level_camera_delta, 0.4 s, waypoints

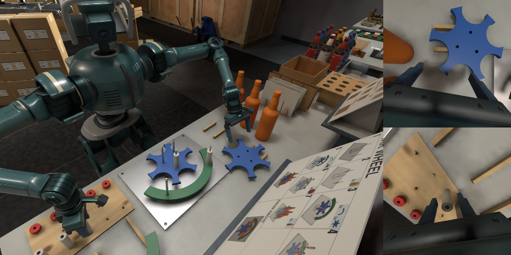R -316 669 284, 0 100 0, 37 0 -93, 48. L 257 661 720, 29 91 -30, -82 7 -56, 110. Base. Camera 724, 2 65 76, 100 -3 0

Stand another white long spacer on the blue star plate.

R500506500500500500500 L500500501500501500500 B500500500
